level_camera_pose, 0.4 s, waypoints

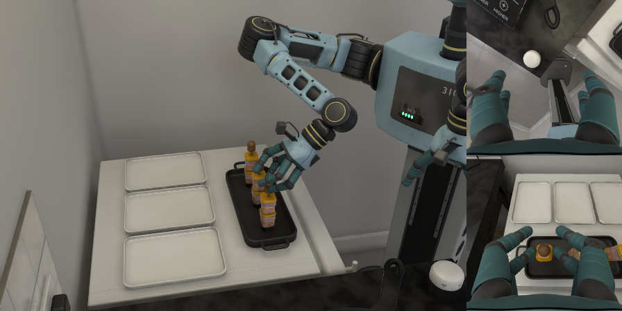R 67 677 907, -73 67 -14, -19 0 98, 34, tips 19 -25 131, 19 25 131, -19 21 129, -19 -21 129. L 380 553 699, 0 100 0, -71 0 70, 112, tips 19 66 131, 19 -66 131, -19 -66 131, -19 66 131. Base. Camera 837, -1 56 83, 100 1 0
R517669477427567486481500598034t500500500i500500500m500500500r500500500 L595638425500600500429500570112t500500500i500500500m500500500r500500500 B500500500

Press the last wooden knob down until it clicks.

R517666477427567486481500598033m500504502r500496502
